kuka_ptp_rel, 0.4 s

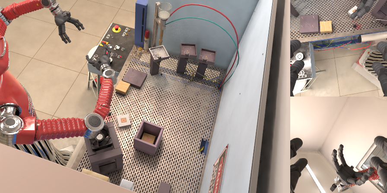R joints 68 14 -81 73 -31 29 -26, 557 199 436, 5 99 -13, -85 -3 -52, 108, tips 19 -62 147, 18 62 147, -18 61 147, -18 -61 147. L joints 34 73 -15 113 -80 79 -114, 469 341 488, 35 -50 -79, -82 -57 0, 115, tips 18 65 147, 18 -65 147, -18 -65 147, -18 65 146. Torso joints 656. Camera 236 -958 1699, 29 49 -82, 90 -44 5

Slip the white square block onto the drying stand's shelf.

R: PTP_REL {A1 5.25, A2 0.40, A3 -8.53, A4 0.18, A5 15.81, A6 -2.31, A7 36.58}
R: GRIP(107.6)
